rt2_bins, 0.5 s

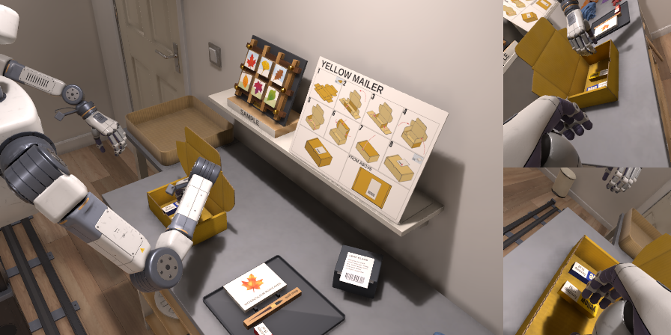R 474 -86 931, 1 0 -100, 2 100 0, 47, tips 15 16 125, 21 77 125, 4 78 126, -13 78 122, -28 80 109. L 389 291 988, 5 -8 -100, -47 88 -9, 50, tips 15 -14 124, 21 -79 126, 4 -79 125, -12 -80 122, -27 -82 109. Base. Camera -53 -1118 1899, 49 65 -58, 79 -61 -1

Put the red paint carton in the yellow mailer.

0 118 50 129 128 128 89 129 128 128 128 128 128 128 128 128 128 128 128 128 128 128 128 128 128 128 128 128 128 122 128 128 128 128 128 128 128 128 128 128 128 128 128 128 128 128 128 128
